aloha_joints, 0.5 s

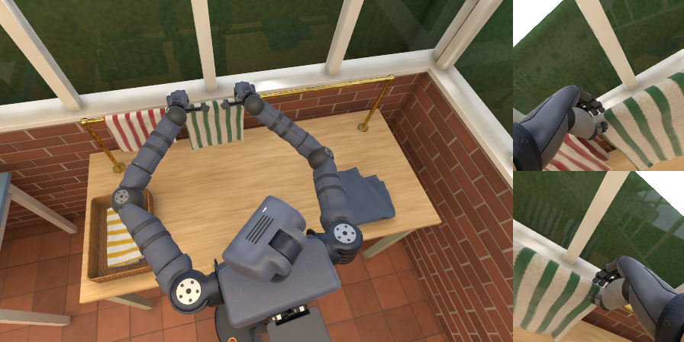R joints 78 18 -54 75 26 -74 52, 759 -105 372, 39 6 -92, 92 -13 38, 20, tips 15 29 125, 21 63 126, 4 64 126, -12 62 122, -28 56 109. L joints 96 26 -85 69 53 -51 53, 778 108 374, 37 -13 -92, -92 5 -38, 18, tips 15 -29 125, 22 -61 127, 4 -64 126, -13 -62 122, -28 -55 109. Torso joints 731. Base. Camera -73 116 1273, 46 -18 -87, -31 -95 3
[1.668, 0.447, -1.480, 1.200, 0.927, -0.898, 0.920, 0.19, 0.015, -0.029, 0.125, 0.022, -0.061, 0.127, 0.004, -0.064, 0.126, -0.013, -0.062, 0.122, -0.028, -0.055, 0.109, 1.363, 0.319, -0.947, 1.304, 0.450, -1.294, 0.906, 0.21, 0.015, 0.029, 0.125, 0.021, 0.063, 0.126, 0.004, 0.064, 0.126, -0.012, 0.062, 0.122, -0.028, 0.056, 0.109, 0.731, 0.000, 0.000, 0.000]

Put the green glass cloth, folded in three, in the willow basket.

[1.662, 0.440, -1.482, 1.185, 0.931, -0.894, 0.914, 0.00, 0.016, -0.041, 0.122, 0.020, -0.050, 0.124, 0.004, -0.058, 0.124, -0.013, -0.061, 0.121, -0.028, -0.054, 0.109, 1.362, 0.315, -0.949, 1.292, 0.452, -1.289, 0.904, 0.00, 0.016, 0.039, 0.122, 0.021, 0.052, 0.124, 0.004, 0.057, 0.124, -0.013, 0.059, 0.121, -0.028, 0.055, 0.109, 0.731, 0.000, 0.000, 0.000]
